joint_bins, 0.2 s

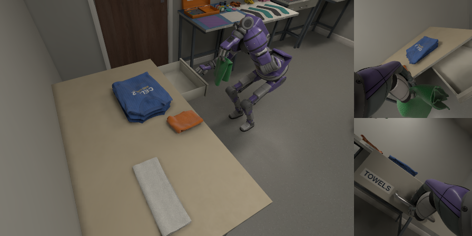R joints 45 27 -18 140 -14 -63 36, 565 -161 689, 66 0 -75, 75 0 66, 6, tips 16 40 122, 20 59 125, 4 61 125, -13 61 122. L joints 156 27 -55 75 69 -112 39, 613 147 1043, 1 0 -100, -100 1 -1, 5, tips 9 -39 123, 21 -57 125, 4 -61 125, -12 -57 123. Torso joints 136. Base. Camera 1421 994 1697, -34 -59 -73, -88 48 2

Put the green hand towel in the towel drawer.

128 128 128 128 128 128 128 0 128 128 128 128 128 128 128 128 128 128 128 128 128 128 128 129 128 127 129 0 128 128 128 128 128 128 128 128 128 128 128 128 128 119 128 128
